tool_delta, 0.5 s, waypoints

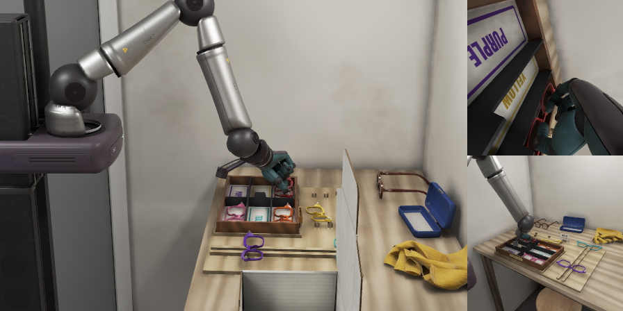R 143 694 1843, 63 78 0, 5 -3 100, 9, tips 18 30 106, 18 63 108, 6 45 66, -10 42 59, -21 40 54. Base. Camera 731, 0 31 95, 100 1 0

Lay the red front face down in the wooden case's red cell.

R512500514500499500497t500501499i501496498m500500500r500500500l501500500 B500500500
